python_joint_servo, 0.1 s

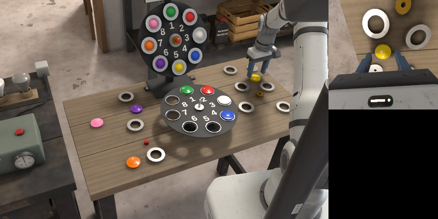R joints 14 46 85 0 49 -27, 660 -149 35, 0 0 -100, -23 97 0, 58. Torso joints 451. Camera -356 446 847, 72 -15 -68, -18 -98 2
arm.servo_j([0.244, 0.801, 1.483, 0.002, 0.856, -0.479])
arm.gripper.move(0.058)
torso.move(0.451)

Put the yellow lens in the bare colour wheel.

arm.servo_j([0.245, 0.809, 1.488, 0.002, 0.843, -0.479])
